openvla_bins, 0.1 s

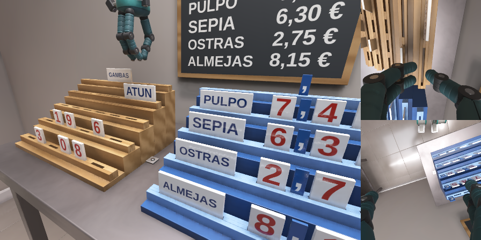R 308 -199 -21, 0 95 32, -71 -23 67, 126, tips 0 -75 146, 12 74 147, -12 74 147. L -105 -171 449, 3 93 37, 49 -34 80, 13, tips 0 16 145, 12 -14 147, -12 -14 146. Base. Head 45 19. Camera 222, 0 -95 -32

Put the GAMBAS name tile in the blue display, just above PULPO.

128 128 128 128 128 128 255 128 128 128 128 128 128 128 128 128 112 123 138 129 127 128 26 128 128 128 128 128 128 128 128 128 128 128 128 128 128
